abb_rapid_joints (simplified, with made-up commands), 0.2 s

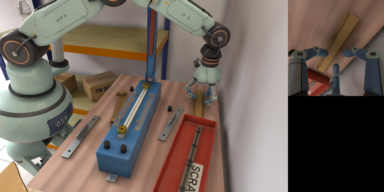R joints -17 44 66 -3 60 15, 579 188 29, 0 0 -100, 100 7 0, 42, tips 0 -29 133, 25 15 133, -25 14 133. Torso joints 208. Base. Camera 570 -490 453, -28 79 -54, 94 33 1
MoveAbsJ [-17.4,44.3,65.8,-3.5,60.2,15.1], v10, fine, tool0;
g_MoveTo 42.2;
Set_thumb [0.0,-29.2,132.5];
Set_index [25.0,14.6,132.8];
Set_middle [-25.2,14.5,132.8];
Set_torso [207.7];
Set_base [0.0,0.0,0.0];

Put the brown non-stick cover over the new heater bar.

MoveAbsJ [-17.3,44.9,66.0,-3.5,59.3,14.9], v40, fine, tool0;
Set_thumb [0.0,-29.2,132.6];
Set_index [25.3,14.6,132.9];
Set_middle [-25.4,14.7,132.9];
Set_base [0.0,-0.1,0.0];
